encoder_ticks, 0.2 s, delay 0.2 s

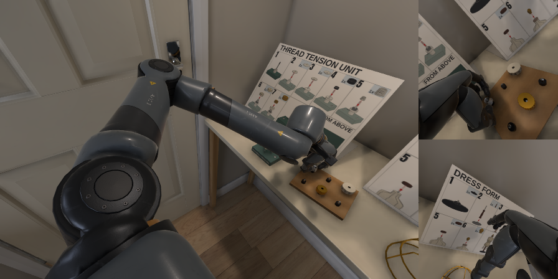R joints 95 67 -66 94 -108 95 -107, 592 -162 227, 0 0 -100, 88 -48 0, 96, tips 17 -13 122, 29 106 123, 6 107 125, -18 107 121. L joints 75 70 -85 119 53 -51 64, 589 118 19, -1 -1 -100, -95 31 1, 10, tips 17 -28 108, 26 -65 109, 6 -44 75, -13 -40 67. Torso joints 469. Camera 106 63 471, 49 55 -67, 75 -66 0
3129,2810,1298,3119,814,3133,834,96,17,-13,122,29,106,123,6,107,125,-18,107,121,2904,2847,1082,3406,2648,1471,2773,10,17,-28,108,26,-65,109,6,-44,75,-13,-40,67,469

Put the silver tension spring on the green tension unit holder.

3129,2810,1298,3119,814,3133,834,96,17,-13,122,29,106,124,6,107,125,-18,107,121,2904,2848,1082,3406,2648,1472,2773,2,17,-33,108,26,-60,109,6,-44,75,-13,-41,67,469
